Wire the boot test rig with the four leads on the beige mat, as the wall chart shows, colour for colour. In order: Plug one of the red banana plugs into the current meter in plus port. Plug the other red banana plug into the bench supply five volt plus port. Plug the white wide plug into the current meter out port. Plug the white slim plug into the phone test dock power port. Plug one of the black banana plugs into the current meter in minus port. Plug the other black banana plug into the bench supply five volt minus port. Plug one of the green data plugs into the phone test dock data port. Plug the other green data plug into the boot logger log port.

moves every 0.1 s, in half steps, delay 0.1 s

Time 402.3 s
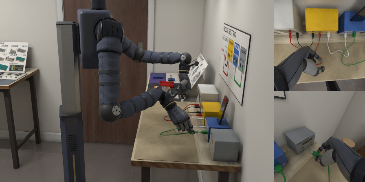C517 R563647559545589499520489403002t517534624i517558625m507545563r490543556l478541551e474611534 L562632649441561447437424483011t515472625i515435626m507457574r490460566l478461559e505587711

R522524443514536499500e516506516
R529532467506520499500
R530536483502508500500
R529534493
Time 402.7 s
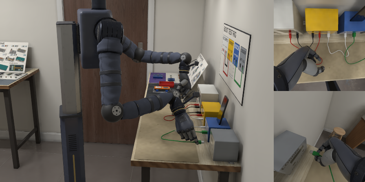C517 R568652546544590496493499400002t517534624i517558625m507545563r490543556l478541551e476612537 L562632649441561447437424483011t515472625i515435626m507457574r490460566l478461559e505586711

R524526498
R514514501
R506506499
hold
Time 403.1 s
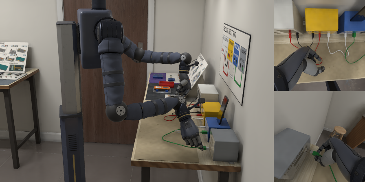C517 R573658545544590496492499400002t517534624i517558625m507545563r490543556l478541551e480613540 L563632649441561447437424483011t515472625i515435626m507457574r490460566l478461559e505586711

hold
hold
R502502500498500498500
R504502500498498496500
R508502499498496496500
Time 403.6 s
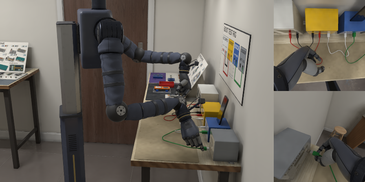C517 R573658545545589496492499400002t517534624i517558625m507545563r490543556l478541551e480613540 L562632649441561447437424484011t515472625i515435626m507457574r490460566l478461559e505586711

R512502499496496496500
R514502499496496496500
R514502501
R514500499
